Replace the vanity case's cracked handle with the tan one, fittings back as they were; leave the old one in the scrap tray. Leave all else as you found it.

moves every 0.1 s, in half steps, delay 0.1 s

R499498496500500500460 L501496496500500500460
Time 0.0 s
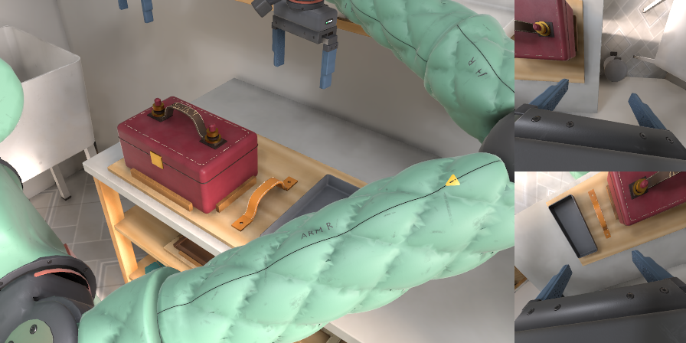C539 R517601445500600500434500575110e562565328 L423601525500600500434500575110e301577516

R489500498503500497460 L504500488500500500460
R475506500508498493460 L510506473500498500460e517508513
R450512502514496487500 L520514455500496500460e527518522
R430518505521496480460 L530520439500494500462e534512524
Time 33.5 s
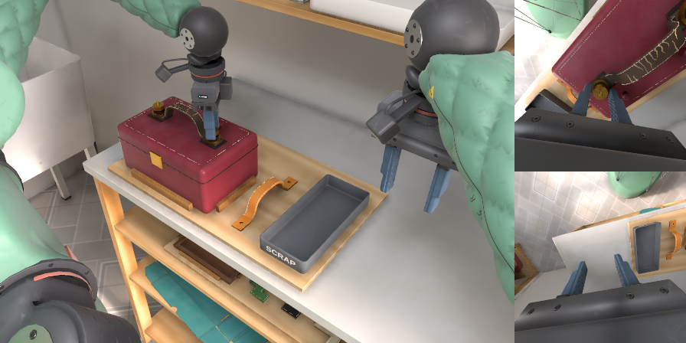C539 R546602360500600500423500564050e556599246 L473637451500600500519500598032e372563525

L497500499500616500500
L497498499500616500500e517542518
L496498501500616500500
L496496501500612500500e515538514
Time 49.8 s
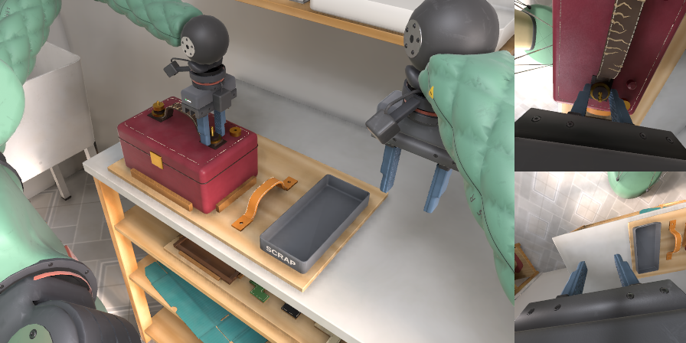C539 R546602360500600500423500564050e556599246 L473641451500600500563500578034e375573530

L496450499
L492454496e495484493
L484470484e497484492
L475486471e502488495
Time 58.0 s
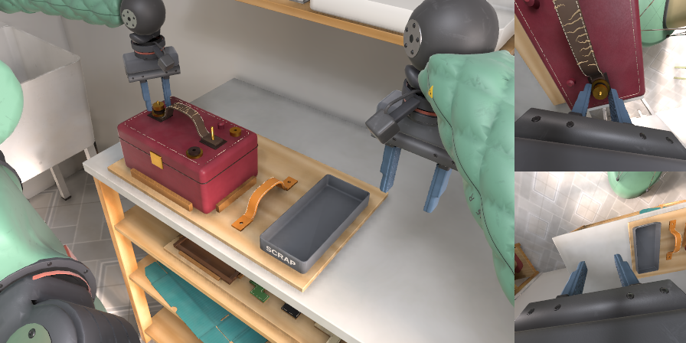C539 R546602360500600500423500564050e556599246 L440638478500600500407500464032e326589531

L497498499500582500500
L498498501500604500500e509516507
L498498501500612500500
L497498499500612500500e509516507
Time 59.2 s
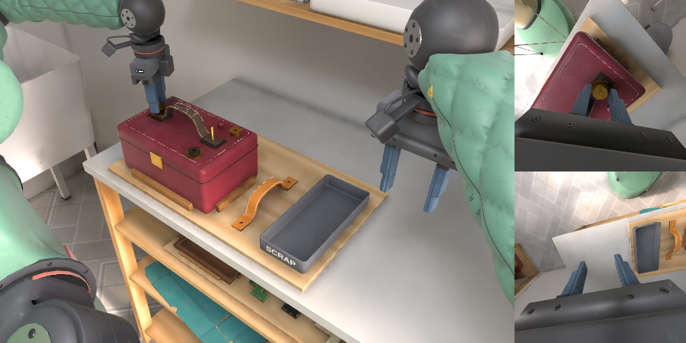C539 R546602360500600500423500564050e556599246 L440638478500600500530500595032e327597533

L497498499500614500500
L498498501500614500500e513518506
L498498501502614499500
L497498499502614499500e512512504
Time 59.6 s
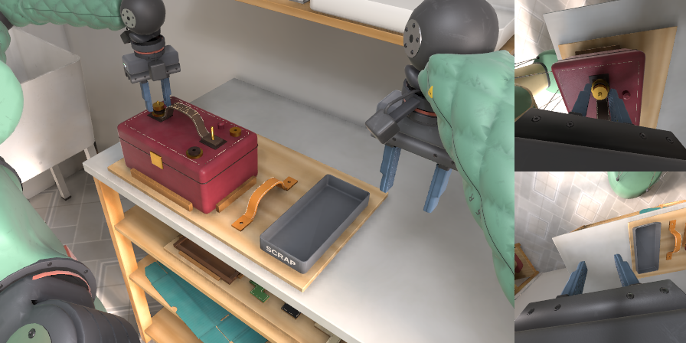C539 R546602360500600500423500564050e556599246 L440637478500600500591500540032e328600534

L497498499500610500500
L497498499500612500500e508510504
L497498499500612500500
L497498499500612500500
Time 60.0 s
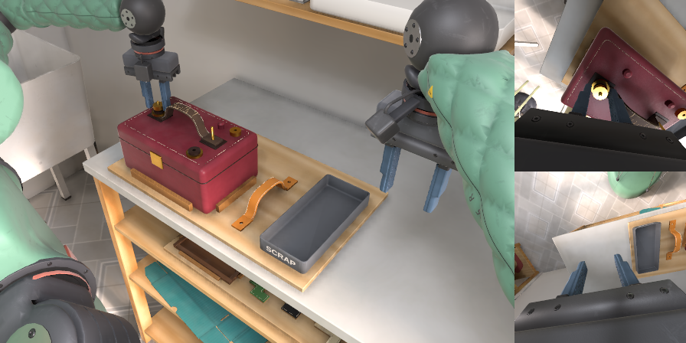C539 R546602360500600500423500564050e556599246 L439638478500600500592500460032e329603535

L498498501500612500500e510516505
L498498501500612500500
L497498499500614500500e508510504
L497498499500610500468
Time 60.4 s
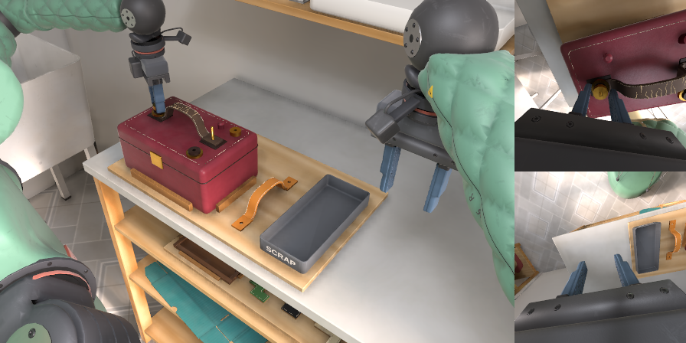C539 R546602360500600500423500564050e556599246 L440638478500600500533500406032e330606536

L497498499500586500500
L498498501500538500500
hold
hold
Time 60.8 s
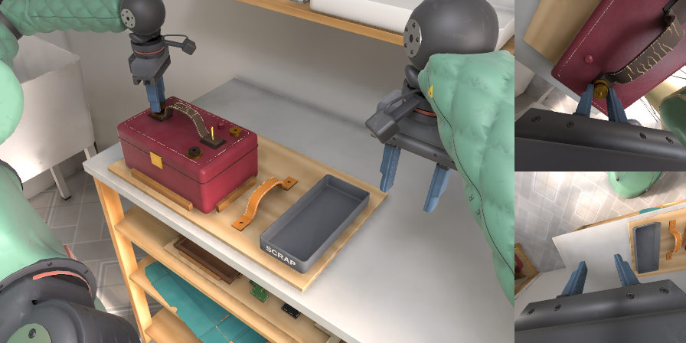C539 R546602360500600500423500564050e556599246 L439638478500600500484500401024e331608536

L498498501500470500500
L498498501500426500500e502492499
L498498501500396500500
L498498501500388500500e497488499
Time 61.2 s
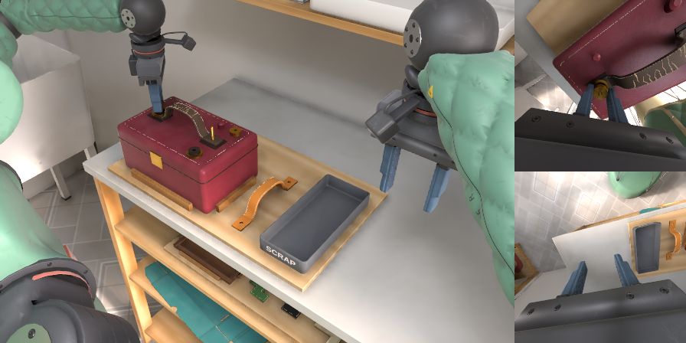C539 R546602360500600500423500564050e556599246 L439638478500600500518500402024e331607536

L498498501500386500500
L498498501502386499500e497486499
L498498501502386499500
L498498501500386500500e499486498
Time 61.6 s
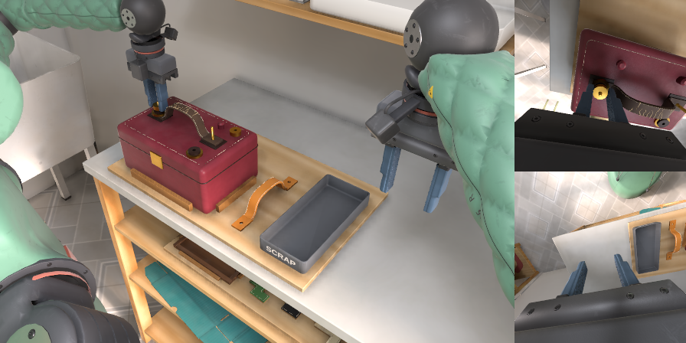C539 R546602360500600500423500564050e556599246 L440637477500600500585500448024e330604535

L498498501500388500500
L498498501502388499500e499486498
L498498501502384499500
L498498501500388500500e501486497
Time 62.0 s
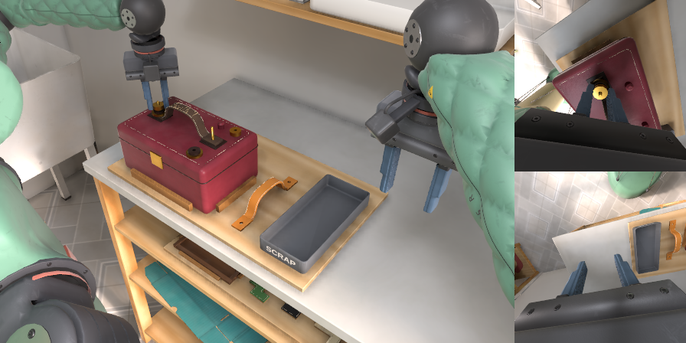C539 R546602360500600500423500564050e556599246 L440637477500600500596500528024e329601534

L498498501500388500500
L498498501500390500500e499486498
L498498501500386500500
L497498499500388500500e499488498
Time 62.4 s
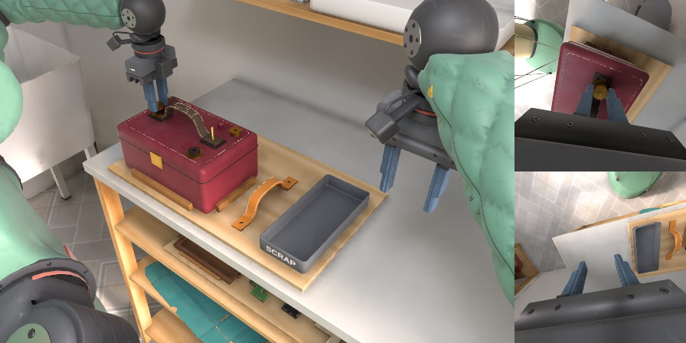C539 R546602360500600500423500564050e556599246 L440637478500600500544500590024e328598534

L497498499500388500500
L497498499500386500500e499482496
L497498499500388500500
L497498499500390500500
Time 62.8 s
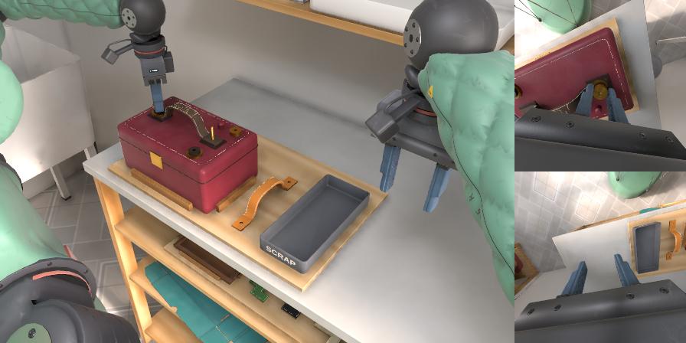C539 R546602361500600500423500564050e556599246 L440637478500600500463500593024e327595533

L497498499500388500500e501486497
L497498499500388500500
L497498499500386500500
L497498499500386500500e501484496
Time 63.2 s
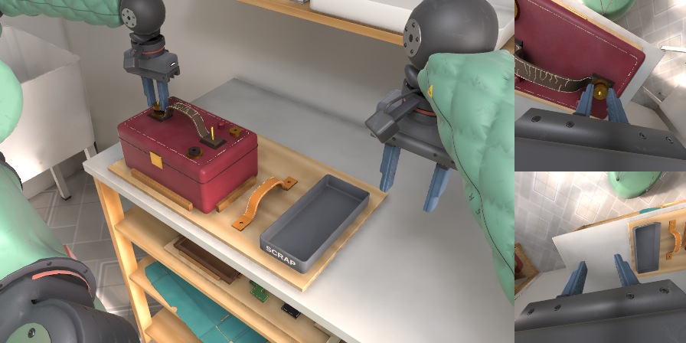C539 R546602360500600500423500564050e556599246 L440637478500600500407500536024e326592532

L497498499500386500500
L497498499500410500510
L497498499500452500507
hold
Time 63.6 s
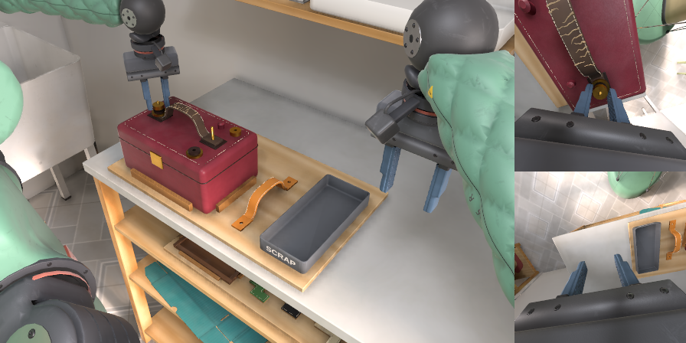C539 R546602360500600500423500564050e556599246 L440637478500600500406500466034e325589531

hold
hold
hold
L498498501500546500500e507500502
L498498501500592500500
